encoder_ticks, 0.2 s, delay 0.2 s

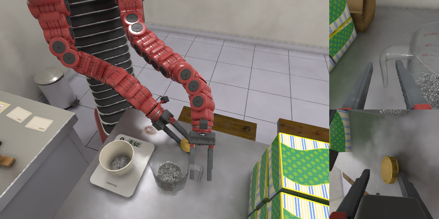R joints 12 12 -30 17 -25 -23 60, 729 139 44, 60 47 -65, -51 -40 -76, 53. L joints -16 24 15 5 60 -17 122, 898 108 88, 76 -44 -48, -48 -88 5, 42. Torso joints 545. Camera 1099 -81 695, -62 25 -74, 41 91 -4
2189,2184,1708,2243,1760,1785,2735,53,1871,2317,2222,2102,2728,1852,3439,42,545

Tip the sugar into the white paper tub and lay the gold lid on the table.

2141,2163,1695,2289,1722,1752,2659,53,1799,2256,2332,2181,2832,1808,3624,42,545
